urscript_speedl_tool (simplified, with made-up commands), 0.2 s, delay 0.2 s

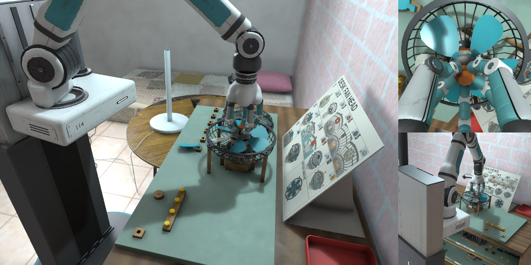R 127 420 720, 0 100 0, 79 0 -62, 24, tips 0 -20 146, 19 -6 147, 11 16 146, -12 17 147, -19 -6 147. Base. Camera 567, 0 52 85, 100 0 0

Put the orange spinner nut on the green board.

speedl(in_tool([-0.003, -0.001, 0.001, 0.00, 0.00, -1.99]), a=5)
rq_move(240)
set_thumb([0.000, 0.000, 0.000])
set_index([0.000, 0.000, 0.000])
set_middle([0.000, 0.000, 0.000])
set_ring([0.000, 0.000, 0.000])
set_little([0.000, 0.000, 0.000])
set_base([0.000, 0.000, 0.00])
